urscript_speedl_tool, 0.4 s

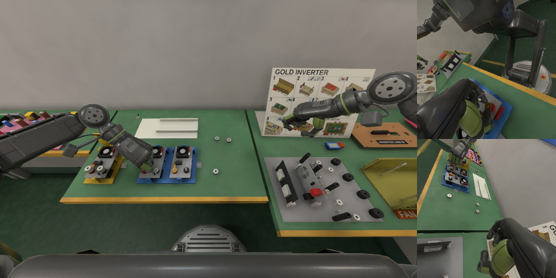R 299 354 324, 0 100 0, -82 0 57, 15, tips 17 26 107, 18 67 108, 6 43 74, -10 41 66, -21 39 59. L -233 456 241, 1 100 1, -89 0 45, 5, tips 17 -32 107, 18 -59 109, 6 -45 65, -10 -42 57, -22 -41 52. Base. Head 0 50. Camera 500, 0 77 64, 100 0 0

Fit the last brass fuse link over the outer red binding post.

speedl(in_tool([0.000, 0.000, 0.000, 0.00, 0.00, 0.00]), a=5) # right
rq_move(215) # right
set_thumb([0.000, 0.000, 0.000]) # right
set_index([0.000, 0.000, 0.000]) # right
set_middle([0.000, 0.000, 0.000]) # right
set_ring([0.000, 0.000, 0.000]) # right
set_little([0.000, 0.000, 0.000]) # right
speedl(in_tool([0.000, -0.001, 0.019, 0.00, 0.00, 0.00]), a=5) # left
rq_move(255) # left
set_thumb([0.000, 0.000, 0.000]) # left
set_index([0.000, 0.000, 0.000]) # left
set_middle([0.000, 0.000, 0.000]) # left
set_ring([0.000, 0.000, 0.000]) # left
set_little([0.000, 0.000, 0.000]) # left
set_base([0.000, 0.000, 0.000])
set_head([0.00, 0.00])
